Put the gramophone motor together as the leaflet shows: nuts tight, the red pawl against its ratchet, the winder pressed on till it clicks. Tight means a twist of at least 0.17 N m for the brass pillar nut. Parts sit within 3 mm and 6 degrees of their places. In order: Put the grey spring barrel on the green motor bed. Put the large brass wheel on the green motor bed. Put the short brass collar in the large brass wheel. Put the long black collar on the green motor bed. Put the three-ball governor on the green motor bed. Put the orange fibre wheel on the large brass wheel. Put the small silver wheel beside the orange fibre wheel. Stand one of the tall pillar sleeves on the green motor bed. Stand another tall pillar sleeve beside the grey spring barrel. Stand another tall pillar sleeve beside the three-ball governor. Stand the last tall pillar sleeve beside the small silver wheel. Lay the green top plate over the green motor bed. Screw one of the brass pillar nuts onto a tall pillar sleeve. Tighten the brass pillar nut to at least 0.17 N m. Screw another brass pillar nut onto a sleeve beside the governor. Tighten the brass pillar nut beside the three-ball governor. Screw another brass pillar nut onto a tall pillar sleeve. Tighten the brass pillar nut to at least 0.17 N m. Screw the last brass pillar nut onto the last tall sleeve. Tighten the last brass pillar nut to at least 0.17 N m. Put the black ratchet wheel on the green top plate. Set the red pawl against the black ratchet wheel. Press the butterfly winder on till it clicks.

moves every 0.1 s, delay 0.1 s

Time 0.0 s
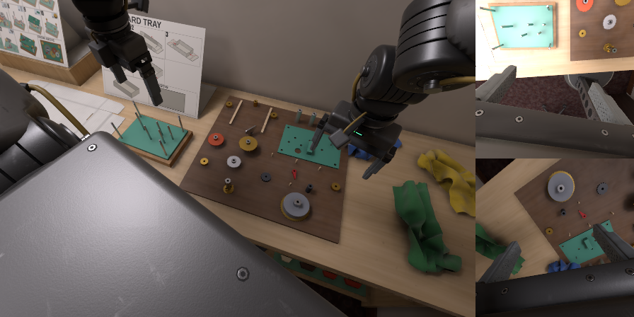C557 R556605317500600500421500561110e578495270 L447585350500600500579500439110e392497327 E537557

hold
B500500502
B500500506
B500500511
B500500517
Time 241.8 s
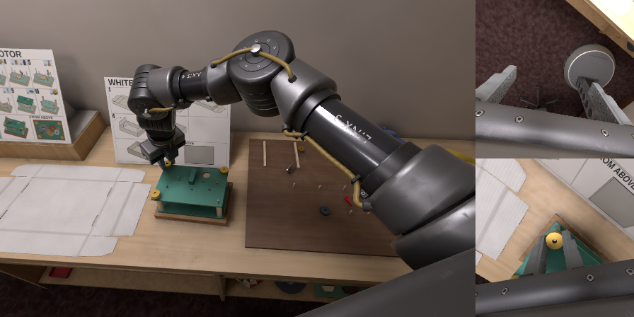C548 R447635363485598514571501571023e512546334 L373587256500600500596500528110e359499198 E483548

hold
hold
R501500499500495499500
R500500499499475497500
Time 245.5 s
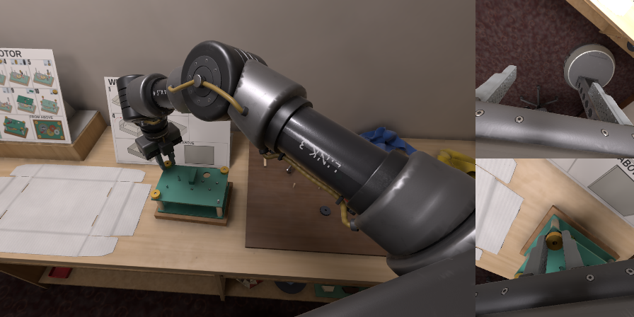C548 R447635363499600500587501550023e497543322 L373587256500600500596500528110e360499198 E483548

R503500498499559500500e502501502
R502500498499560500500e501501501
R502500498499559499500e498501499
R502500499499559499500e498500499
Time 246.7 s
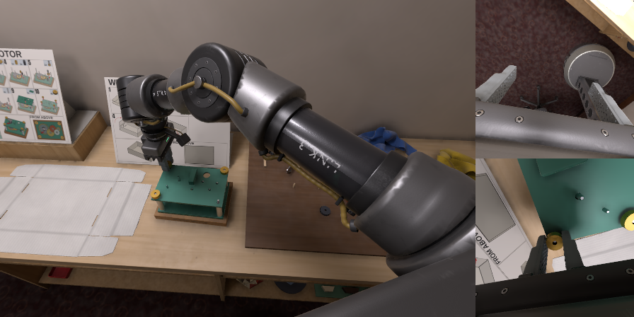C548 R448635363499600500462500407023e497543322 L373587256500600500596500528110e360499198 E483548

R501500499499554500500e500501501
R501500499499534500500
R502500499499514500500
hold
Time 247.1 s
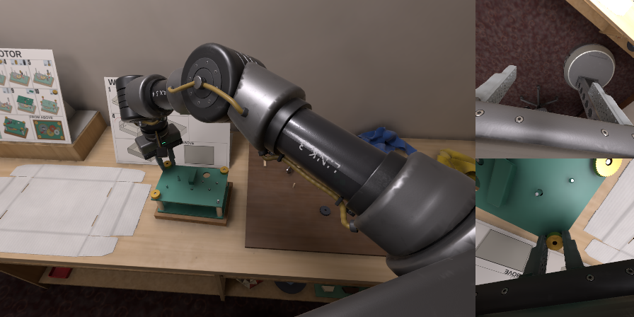C548 R447635363499600500416499445023e497544322 L373587256500600500596500528110e360499198 E483548

hold
R501500500500500500500
hold
hold
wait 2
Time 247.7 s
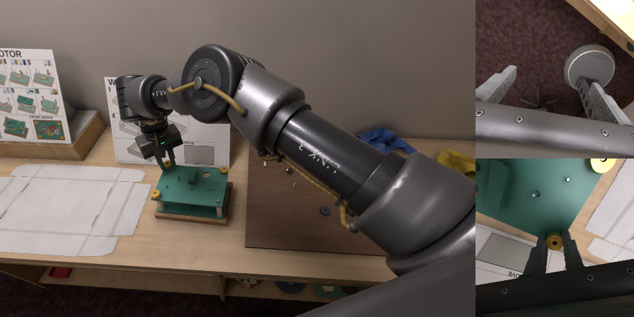C548 R447635363499600500416499446023e497544322 L373587256500600500596500528110e360499198 E483548

hold
hold
hold
R500500500500500500510
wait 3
R500500500500499500500
R502500499500483500500
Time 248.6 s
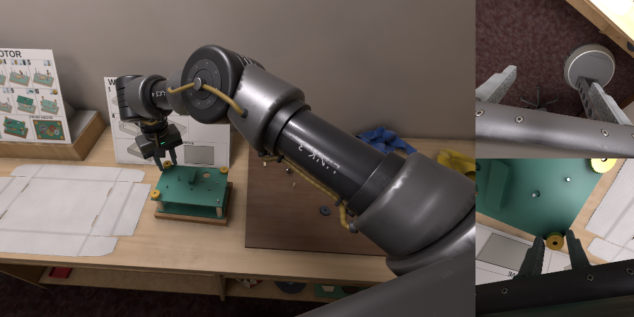C548 R447635363499600500416499446033e497544322 L373587256500600500596500528110e359499198 E483548

R502500499500460500500
R502499500500447500500
R500499500500461500500
R500500500500482500500
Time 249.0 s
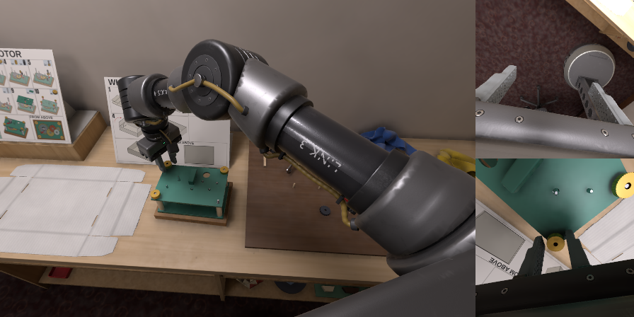C548 R448635363499600500455499411033e497542322 L373587256500600500596500528110e359499198 E483548

hold
hold
hold
R501493500e501500501
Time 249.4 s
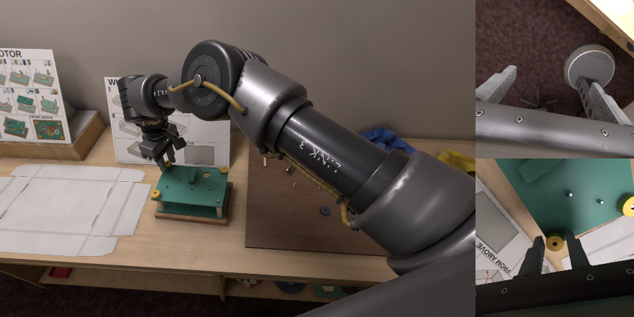C548 R448635363499600500462499408033e497542322 L373587256500600500596500528110e359499198 E483548

R500486500e501497501
R500484500e501494500
R500488500
R501493500
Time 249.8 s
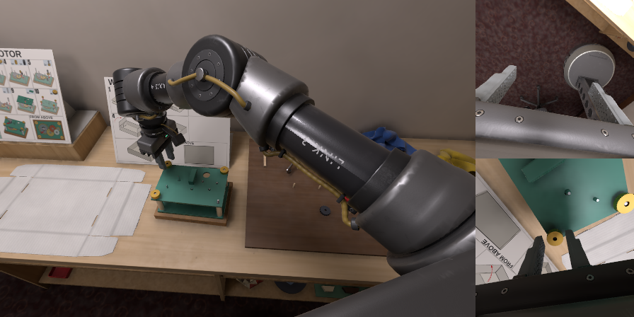C548 R448631363499600500462499408033e498541323 L373587256500600500596500528110e359499198 E483548

hold
hold
R500500500
hold
R501500500 B500500501
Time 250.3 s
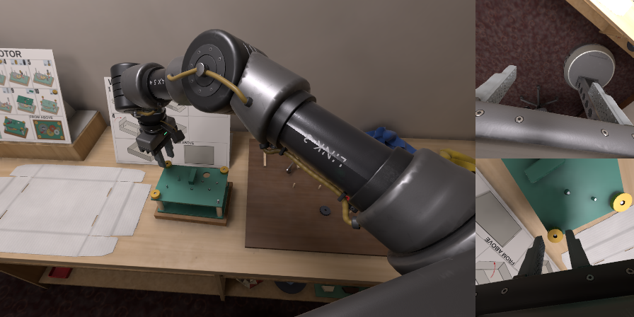C548 R448630363499600500462499408033e498540322 L373587256500600500596500528110e359499198 E483548

R503500501500501500500 L500500498 B500500504
R505500502 L499500496500499500500 B500500507
R506499502500501500500 L499500494 B500500511
R507499502500501500500 L498500493500498500500 B500500515
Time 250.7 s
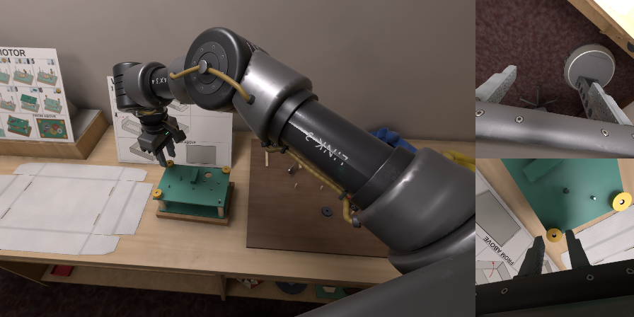C548 R449630364499600500461499408033e499539324 L372587255500600500596500529110e359500196 E483548

R509500502500502500500 L498500492 B500500518
R513500504500503500500 L498500492500498500500 B500500519
R517500506500504500500 L499499494 B500500520
R519500507500504500500 L500499497 B500500521
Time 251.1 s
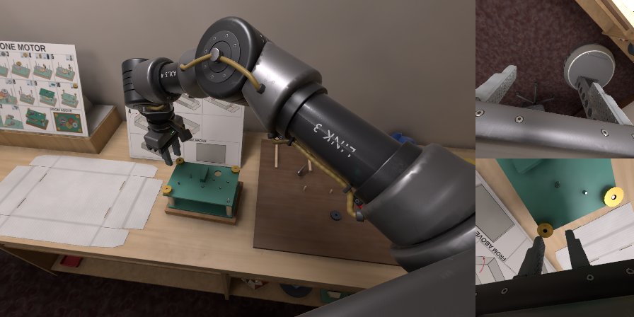C548 R454630365499600500457500410033e504537327 L372587252500600500595500531110e359501193 E483548

R521500507500503500500 L500499498 B500500521
R521500506500504500500 L500500498 B500500521
R521499506500504500500 L500500499 B500500520
R521499505500504500500 L500500501 B500500517
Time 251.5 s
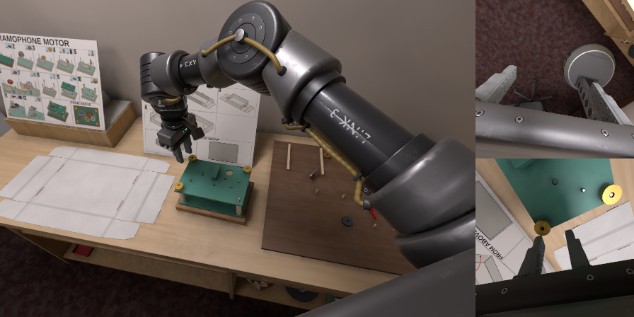C548 R463630368499600500452500412033e512535332 L371587251500600500595500531110e359501192 E483548

R520500505500504500500 L501500504 B500500514
R519501505499503500500 L502500506500501500500 B500500511
R516500504499503500500 L502500507 B500500507
R513500503 L502499508500502500500 B500500503
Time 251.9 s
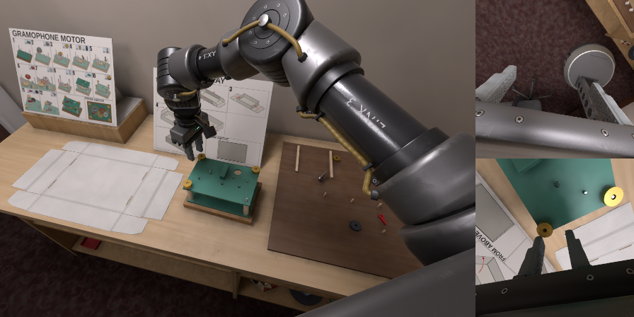C548 R470630370499600500448499415033e518533336 L372587253500600500595500530110e359501195 E483548

R510500502500502500500 L503500508
R508500502 L503500506500502500500
R506500501500501500500 L502500504
R503500500
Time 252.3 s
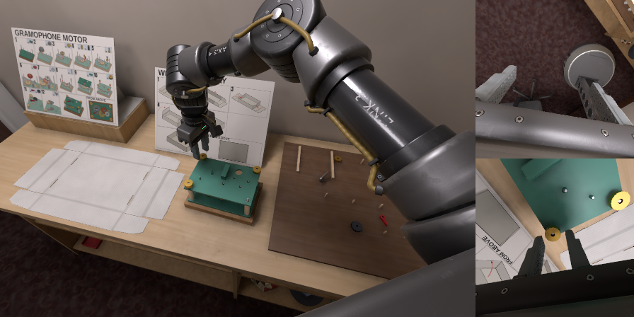C548 R473630370499600500446499416033e522533337 L373587256500600500596500528110e359499198 E483548

L500500501
hold
hold
hold
hold
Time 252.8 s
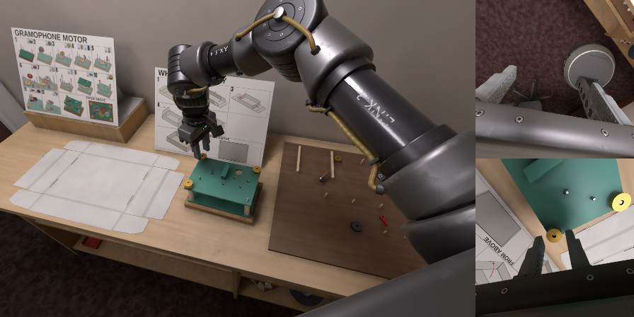C548 R474630370499600500446499416033e522532337 L373587256500600500596500528110e359499198 E483548

hold
R500500500500493500500
R500501500500473500500e501506502
R500502500500453500500e501511503
R501503500500444500500e501512503
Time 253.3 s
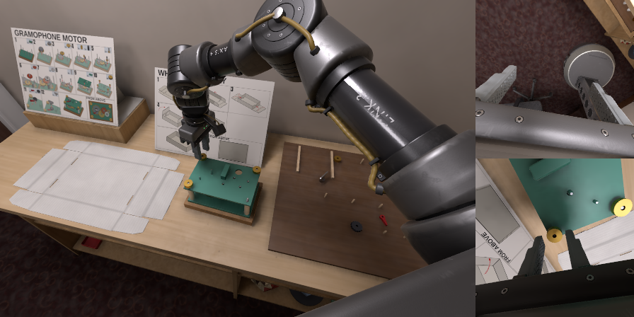C548 R474630370499600500468499405033e522535338 L373587256500600500596500528110e359499198 E483548

R500502500500441500500e500507501
R500502500500441500500e499504500
R500502500500441500500e498504500
R500503500501442500500e498503500
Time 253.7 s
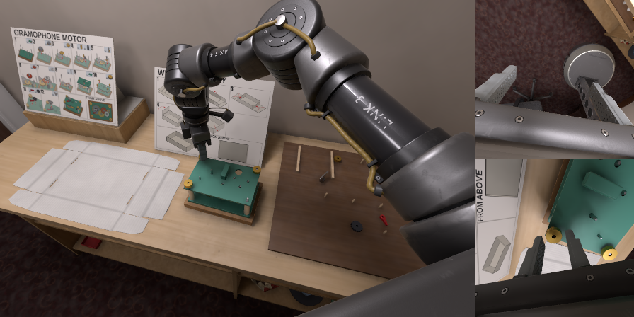C548 R474631370500600499549499413033e522537338 L373587256500600500596500528110e359499198 E483548

R500503500501442500500e499502500
R501503500500442500500e500501500
R500502500500442500500e500501500
R500502500500442500500e499503500
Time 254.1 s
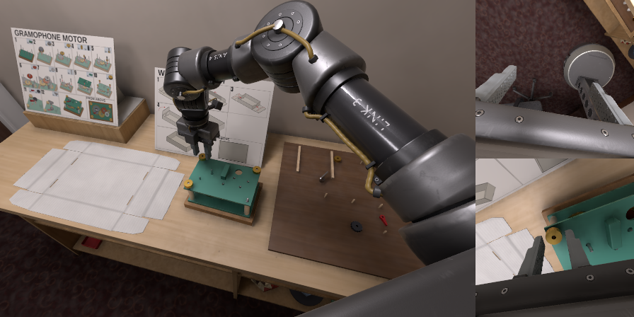C548 R474632371500600499597499476033e522538338 L373587256500600500596500528110e359499198 E483548

R500502500500441500500e499503500
R500502501500441500500e500501500
R500502501500442500500e500500500
R500502500500442500500e500500500
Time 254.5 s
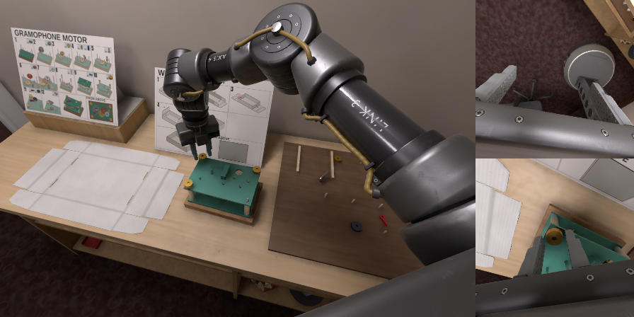C548 R474633371501600500583499555033e521538338 L373587256500600500596500528110e359499198 E483548

R500503500500441501500e502501501
R500503500500441501500e501503501
R500502500500441500500e501503501
R500502500500442500500e499502500
